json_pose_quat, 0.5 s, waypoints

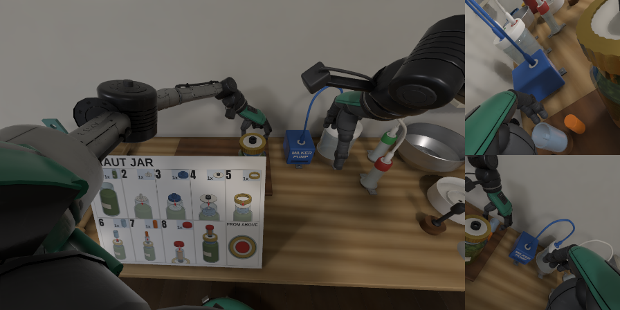R 458 19 302, 2 0 -100, 95 32 1, 96, tips 15 -12 123, 21 106 124, 4 106 125, -13 107 121, -28 104 102. L 628 264 79, -1 1 -100, -50 87 1, 52, tips 15 -13 124, 24 -80 125, 6 -80 125, -10 -40 66, -21 -39 60. Base. Head 30 42. Camera 103 42 577, 59 37 -72, 50 -87 -3
{"right": {"position": [0.458, 0.019, 0.302], "rotation": [0.007, 0.583, 0.813, 0.004], "gripper": 0.096, "thumb": [0.015, -0.012, 0.123], "index": [0.021, 0.106, 0.124], "middle": [0.004, 0.106, 0.125], "ring": [-0.013, 0.107, 0.121], "little": [-0.028, 0.104, 0.102]}, "left": {"position": [0.628, 0.264, 0.079], "rotation": [0.002, 0.256, -0.967, -0.004], "gripper": 0.052, "thumb": [0.015, -0.013, 0.124], "index": [0.024, -0.080, 0.125], "middle": [0.006, -0.080, 0.125], "ring": [-0.010, -0.040, 0.066], "little": [-0.021, -0.039, 0.060]}, "base": [0.000, 0.000, 0.000], "head": [0.519, 0.741]}

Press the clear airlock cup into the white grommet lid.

{"right": {"position": [0.458, 0.019, 0.301], "rotation": [0.007, 0.581, 0.814, 0.007], "thumb": [0.015, -0.014, 0.122], "index": [0.021, 0.105, 0.124], "little": [-0.027, 0.104, 0.103]}, "left": {"position": [0.629, 0.265, 0.074], "rotation": [-0.001, 0.249, -0.969, -0.004], "gripper": 0.049, "thumb": [0.015, -0.016, 0.124], "index": [0.024, -0.077, 0.125], "middle": [0.006, -0.077, 0.125], "little": [-0.021, -0.039, 0.059]}, "base": [0.000, 0.000, -0.001]}
